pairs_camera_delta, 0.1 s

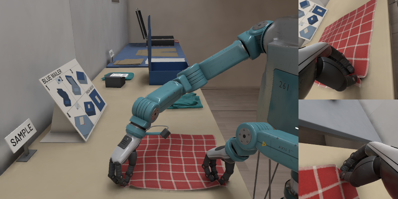R -74 244 773, 2 94 33, -74 23 -63, 0, tips 18 43 123, 24 56 125, 5 58 125. L 209 241 768, 2 94 34, 60 26 -75, 8, tips 16 -37 122, 21 -58 124, 4 -62 124. Base. Camera 503, -2 -94 -34

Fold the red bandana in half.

R: position x=+0 y=+2 z=+1 rotation rx=+0.1 ry=+0.0 rz=-0.1 thumb thumb_x=+1 thumb_y=+23 thumb_z=-11 index index_x=-4 index_y=-18 index_z=-8 middle middle_x=+0 middle_y=-8 middle_z=-4 | L: position x=-1 y=+3 z=+3 rotation rx=-0.1 ry=+0.0 rz=-0.1 grip=-8 thumb thumb_x=+1 thumb_y=-13 thumb_z=-5 index index_x=+0 index_y=+7 index_z=-2 middle middle_x=+0 middle_y=+4 middle_z=-1 | base forward=+0 left=+0 turn_left=+0.0
